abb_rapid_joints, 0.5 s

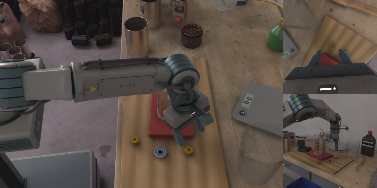R joints 59 56 67 80 -59 70 -108, 635 -250 104, 14 -9 -99, -86 -50 -8, 60. Torso joints 530. Camera 502 -737 868, 2 65 -76, 99 -10 -6
MoveAbsJ [58.9,56.2,67.2,80.1,-58.6,70.3,-107.9], vmax, fine, tool0;
g_MoveTo 60.3;
Set_torso [529.8];

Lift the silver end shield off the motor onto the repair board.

MoveAbsJ [67.2,38.9,76.5,100.8,-70.3,55.6,-105.5], vmax, fine, tool0;
